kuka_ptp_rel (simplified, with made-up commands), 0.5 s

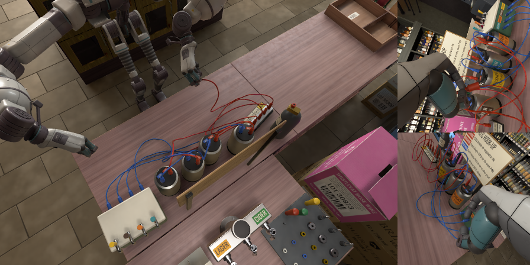R joints 111 73 -63 81 105 -79 -34, 738 -554 328, 0 0 -100, 74 68 0, 11, tips 24 36 133, 26 80 135, 9 55 93. L joints 150 35 -113 123 44 -62 54, 739 11 347, 56 27 -78, -69 68 -25, 0, tips 25 -48 133, 28 -64 135, 9 -56 79. Torso joints 414. Base. Camera 1219 -384 1184, -31 27 -91, 58 81 4

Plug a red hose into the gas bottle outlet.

R: PTP_REL {A1 -0.07, A2 0.04, A3 -0.01, A4 0.01, A5 0.04, A6 0.05, A7 -0.05}
R: GRIP(10.7)
L: PTP_REL {A1 -1.14, A2 10.43, A3 -0.61, A4 -1.43, A5 -9.85, A6 6.99, A7 -15.63}
L: GRIP(0.5)
